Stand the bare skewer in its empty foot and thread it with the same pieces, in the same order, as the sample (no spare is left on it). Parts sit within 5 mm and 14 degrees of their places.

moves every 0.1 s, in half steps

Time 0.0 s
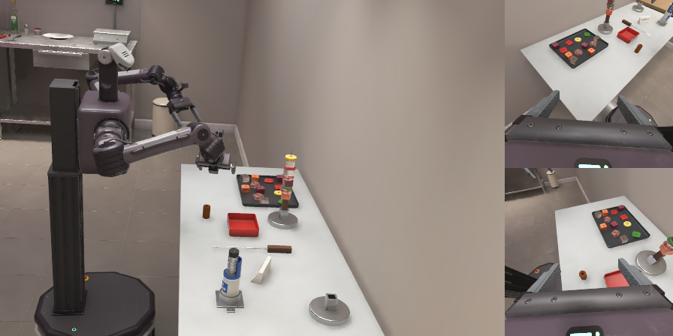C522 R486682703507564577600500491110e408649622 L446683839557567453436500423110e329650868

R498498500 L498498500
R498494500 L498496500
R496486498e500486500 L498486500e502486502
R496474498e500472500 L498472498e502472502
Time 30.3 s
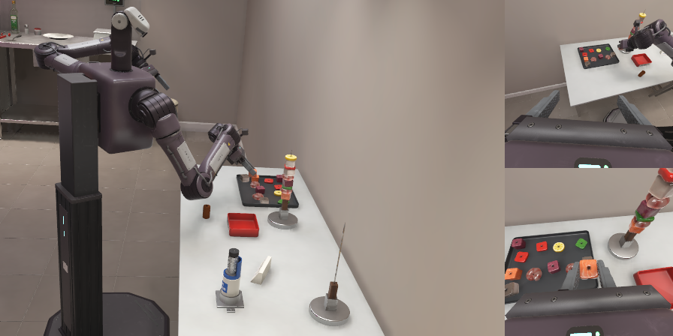C522 R522700749573569496503491400032e469689675 L415645829573567485479500402110e299612799

R519458397494512496500e468516452
R519462395494512498500e466512456
R519464395494512498500e466510458
R519464395496512496500e468508458
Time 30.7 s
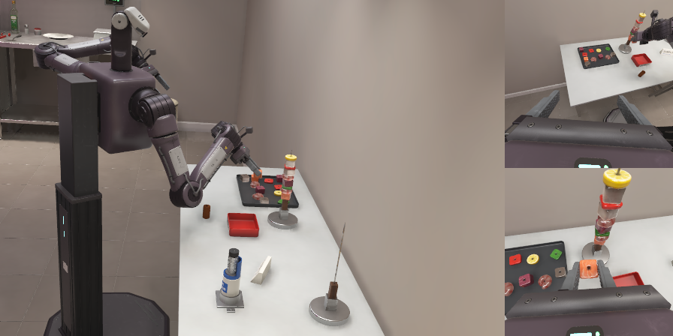C522 R527691726573567488495487401032e461692664 L415645829573567485479500402110e299612799

R521468393496512496500e468506462
R521470393496510498500
R521470395496510498500
R523470395496510496500
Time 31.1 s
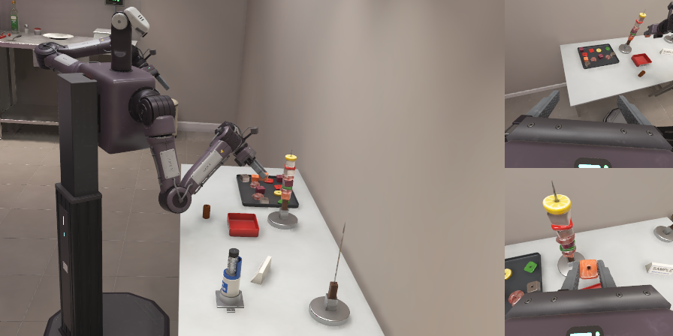C522 R531685703573565480487485402032e452694656 L415645829573567485479500402110e299612799

R523472395498510496500
R523472393498510498500
R523472393498510498500
R523472395500508498500
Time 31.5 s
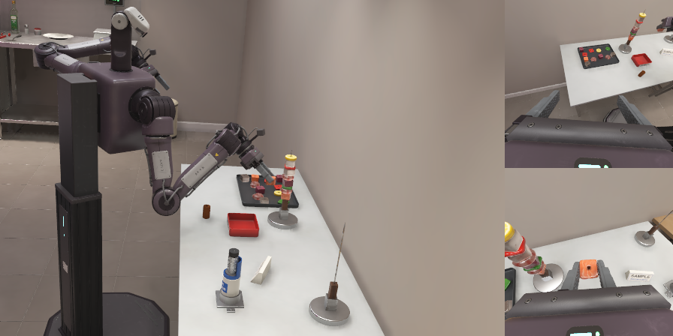C522 R537679680573563474479484403032e446695654 L415645829573567485479500402110e299612799

R523472395500508498500
R525472395500508498500
R525474395500508498500
R525472395502508498500
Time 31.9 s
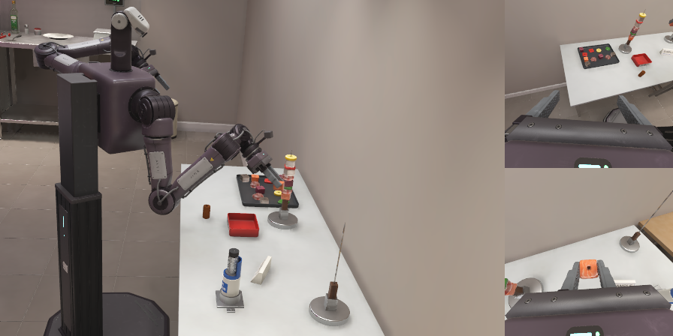C522 R542673657572563470474485405032e445696661 L415645829573567485479500402110e299612799

R527472395502508498500
R527472397502506498500
R529470397502506500500e582478536
R529470397504506500500e591468521
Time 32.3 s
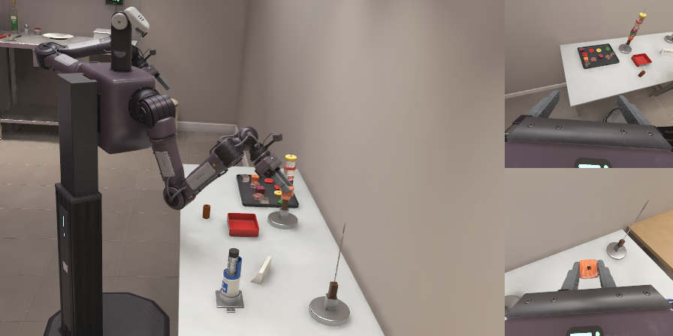C522 R549667635571563469470487406032e459694672 L415646828573567485479500402110e299612799

R529470397504506500500
R531470397506506500500
R531470397506504500500
R531468399506504500500
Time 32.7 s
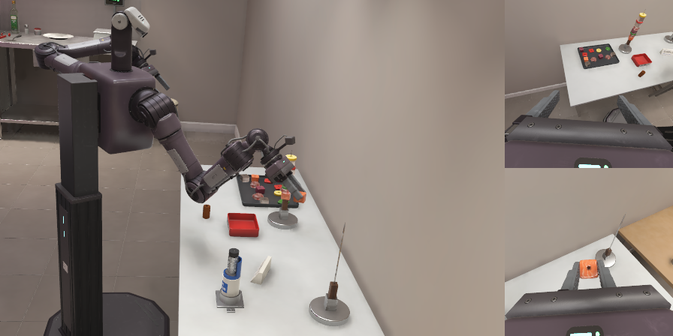C522 R555662613569565469467491406032e476685669 L415645828573567485479500402110e299612799

R533468402506504502500
R537470402508504502500
R539470404510502502500
R540474412508500502500
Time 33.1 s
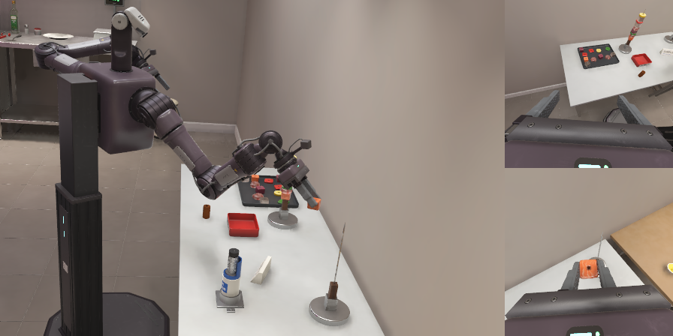C522 R564656591567569472465496406032e486673653 L415645828573567485479500402110e299612799

R538480426508500502500
R531490449
R521496473502502500500
R510498491
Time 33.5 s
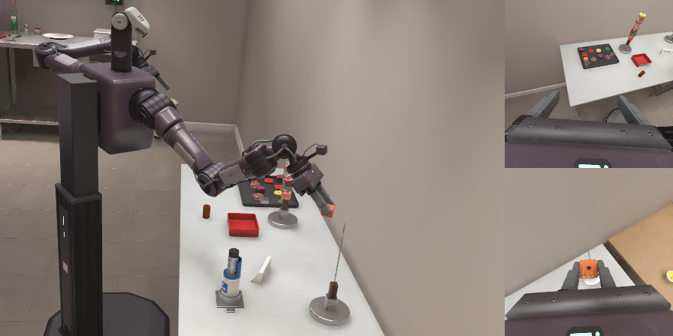C522 R571655579566571475465500406032e486665641 L415645828573567485479500402110e299612799

hold
hold
hold
hold
hold
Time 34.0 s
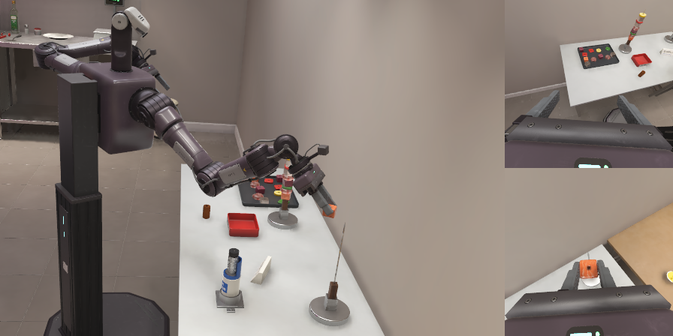C522 R571655579566571475465500406032e486665640 L415645828573567485479500402110e299612799

R496496502
R496496504
hold
hold
hold
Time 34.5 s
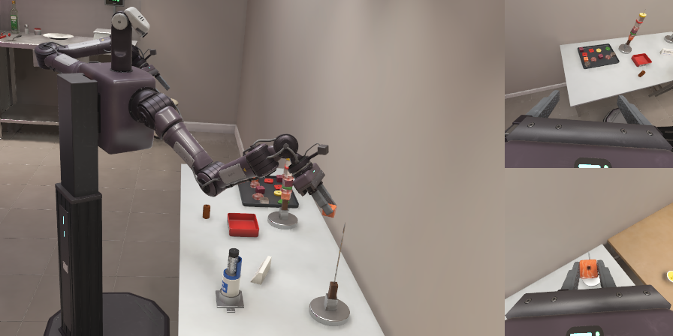C522 R571655579566571475465500406032e486665640 L415645828573567485479500402110e299612799

R508498494
R520498491
R529500487
R533498486
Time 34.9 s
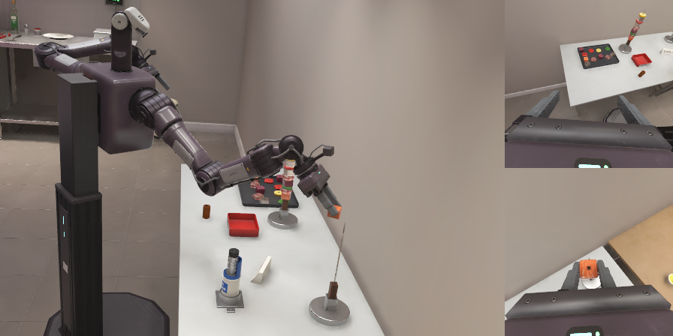C522 R576655578566571475465500406032e485662637 L415645828573567485479500402110e299612799

R531498487
R522500491
R514500495e495484480
R506500496e495488482
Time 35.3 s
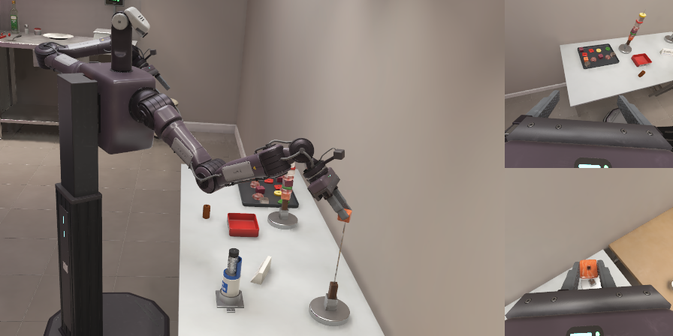C522 R582656576566571475465500406032e485658632 L415645828573567485479500402110e299612799

R500504498e495496490
R498508500e492502494
R496512500
R496520500
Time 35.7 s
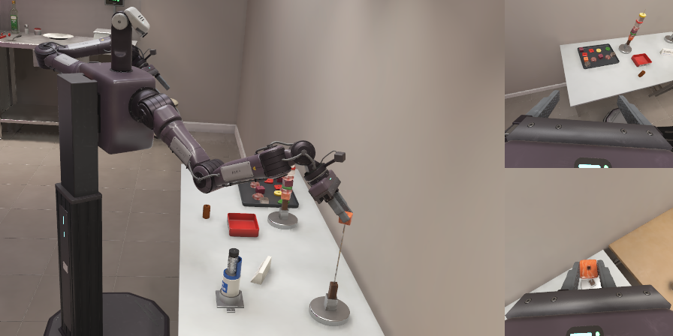C522 R582658575566571475465500406032e483658630 L415645828573567485479500402110e299612799

R496536500
R498554500
R498576502
R496588500
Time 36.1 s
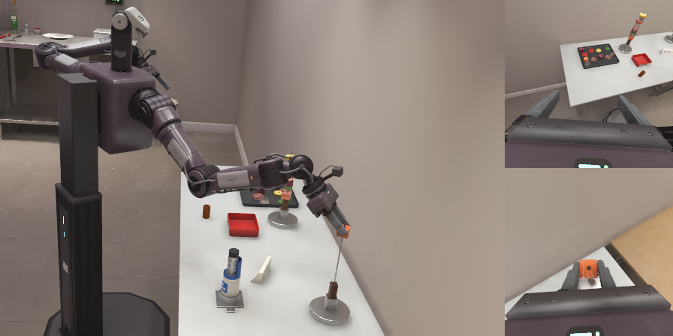C522 R582670575566571475465500406032e479664630 L415645828573567485479500402110e299612799

R496596500
R496596502
R498596502
R498592500e469510484
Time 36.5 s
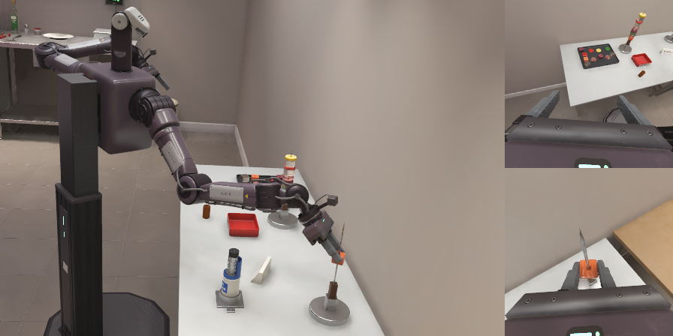C522 R582692575566571475465500406032e471670629 L415645828573567485479500402110e299612799

R496578500
R496558500
R496536502
R496516502
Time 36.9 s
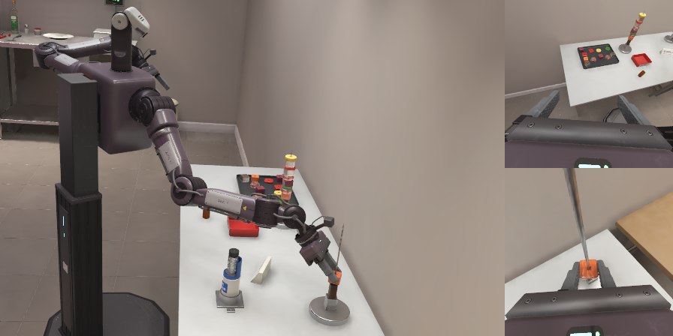C522 R582705575566571475465500406032e467672628 L415645828573567485479500402110e299612799

R498504502
hold
hold
hold
R496498500500500500534
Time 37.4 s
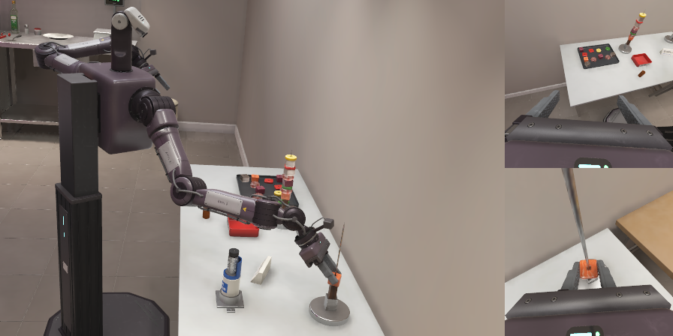C522 R582707575566571475465500406032e467672628 L415645828573567485479500402110e299612799

hold
hold
R498496500
hold
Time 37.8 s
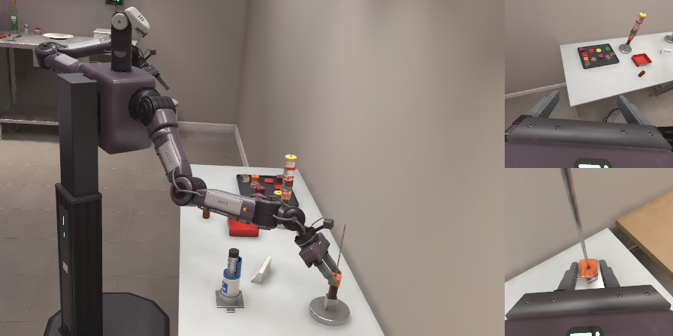C522 R582707575566571475465500406048e467672628 L415645828573567485479500402110e299612799

hold
hold
hold
R494496502
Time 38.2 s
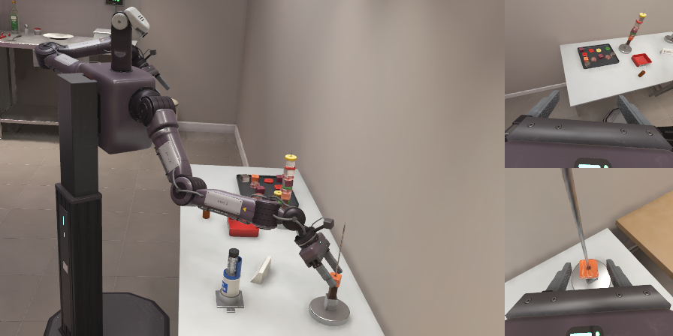C522 R582707575566571475465500406066e467672628 L415645828573567485479500402110e299612799

R482492507
R463486514
R443476527
R430470543498500500500e447548525
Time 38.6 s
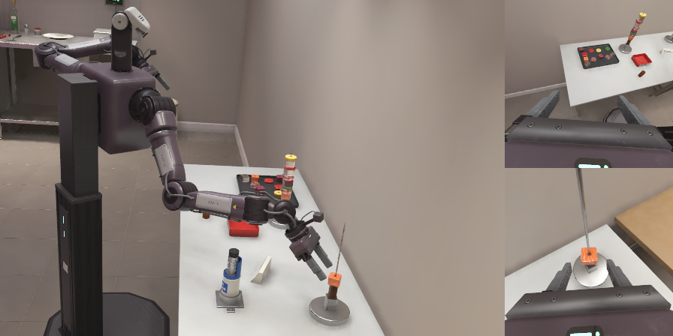C522 R573703580566571475465499406066e461677629 L415645828573567485479500402110e299612799

R435468563492500502500e448548533
R446470581490500505500e450542536
R453476594490500505500e456534532
R457480598490498505500e458528530
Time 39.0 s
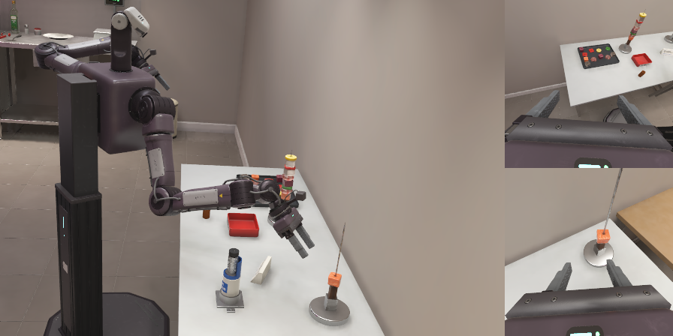C522 R563698595564570470465492407066e449686636 L415645828573567485480500402110e299612800

R459482600490498505500e463524528
R461482600492496506500e469518526
R463486600492494506500e475516527
R465488602492492506500e479514527
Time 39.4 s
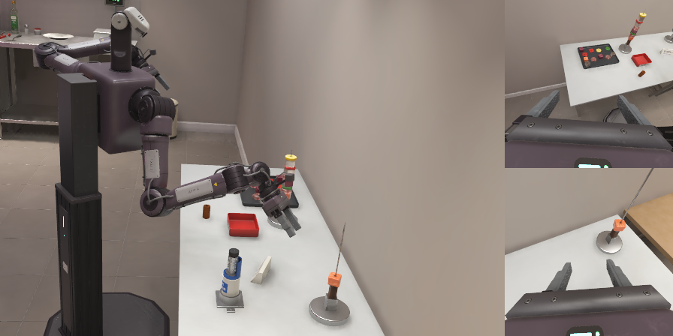C522 R553694620562571466469483407066e441691642 L415645828573567485480500402110e299612799

R467490604494492506500e483512527
R467490604496490506500e491510528
R469492605496488508500e497510528
R471492603498488508500
